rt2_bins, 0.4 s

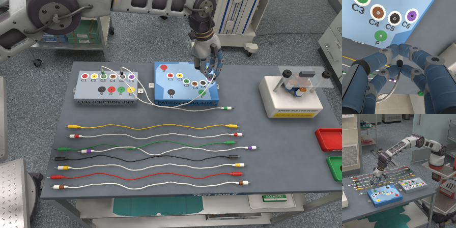R 1097 -77 135, 25 -24 -94, 95 24 19, 0, tips 18 -5 147, 18 5 148, -18 9 147, -18 -7 147. Base. Camera 705 -570 767, 25 49 -84, 93 -35 8

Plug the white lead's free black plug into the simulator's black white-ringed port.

0 126 159 128 106 157 163 255 128 128 128 128 128 128 128 128 128 128 128 128 128 128 128
